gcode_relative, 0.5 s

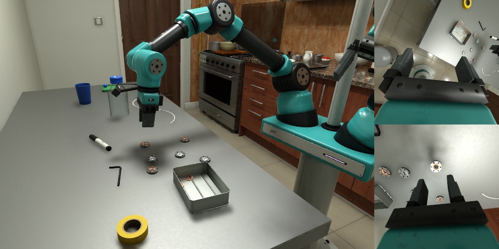R 749 -224 93, 12 -2 -99, -20 -98 -1, 44. L 525 303 303, 57 -9 -82, 22 -94 26, 94. Camera 1044 505 407, -49 -78 -39, -85 53 1

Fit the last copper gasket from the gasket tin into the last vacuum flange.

T1 G91 G1 X-37.9 Y-0.1 Z40.2 A0.1 B-11.7 C0.2 S44.0
